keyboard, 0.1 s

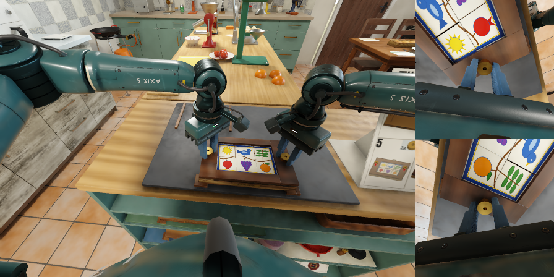R 213 346 292, 0 100 1, -52 -1 85, 26. L 2 344 314, 0 100 0, -73 0 -68, 26. Base. Camera 405, 0 69 73, 100 0 0

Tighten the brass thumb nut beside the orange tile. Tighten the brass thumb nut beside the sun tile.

R> x11 L> x10
